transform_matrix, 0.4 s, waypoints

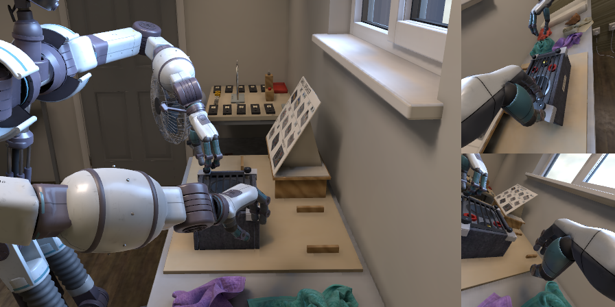R 631 -267 1036, 32 35 -88, 59 66 47, 36, tips 21 29 153, 34 86 155, 9 86 154. L 492 165 1023, 2 -2 -100, -62 79 -3, 29, tips 21 -33 153, 34 -82 155, 9 -83 154. Base. Camera 607 -1193 1588, -2 93 -37, 100 1 -3
right matrix: -0.744 0.589 0.316 0.631 0.668 0.658 0.347 -0.267 -0.004 0.469 -0.883 1.036; gripper: 0.036; thumb: 0.021 0.029 0.153; index: 0.034 0.086 0.155; middle: 0.009 0.086 0.154
left matrix: -0.785 -0.619 0.018 0.492 -0.619 0.785 -0.019 0.165 -0.003 -0.026 -1.000 1.023; gripper: 0.029; thumb: 0.021 -0.033 0.153; index: 0.034 -0.082 0.155; middle: 0.009 -0.083 0.154
base: 0.000 0.000 0.000

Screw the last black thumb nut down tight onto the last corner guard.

right index: 0.034 0.087 0.155; middle: 0.009 0.087 0.155
left matrix: -0.502 -0.865 0.031 0.491 -0.865 0.501 -0.016 0.164 -0.002 -0.035 -0.999 1.007; index: 0.034 -0.083 0.154; middle: 0.009 -0.083 0.153
